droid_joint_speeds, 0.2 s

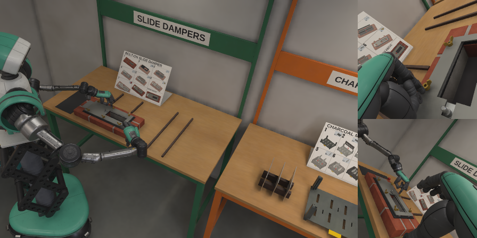R joints 48 54 -42 57 -39 95 85, 475 -301 239, -1 65 -76, 0 76 65, 96, tips 15 -8 124, 21 102 125, 4 103 125, -13 103 121, -27 98 105. L joints 10 32 -24 102 20 -39 21, 535 169 80, 30 -16 -94, -93 19 -33, 0, tips 21 -44 80, 18 -48 125, 6 -44 75, -10 -40 66, -22 -39 59. Torso joints 350. Base. Camera 120 -1430 1397, 39 64 -66, 88 -46 8

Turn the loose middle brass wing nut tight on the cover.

[0.00, 0.00, 0.00, -0.01, 0.00, 0.00, 0.00, 0.00, 0.000, 0.000, 0.000, 0.000, 0.000, 0.000, 0.000, 0.000, 0.000, 0.000, 0.000, 0.000, 0.000, 0.000, 0.000, 0.24, -0.03, -0.09, -0.34, 0.16, 0.11, -0.14, 1.00, 0.000, 0.000, 0.000, 0.000, 0.000, 0.000, 0.000, 0.000, 0.000, 0.000, 0.000, 0.000, 0.000, 0.000, 0.000, 0.000, 0.000, 0.000, 0.00]
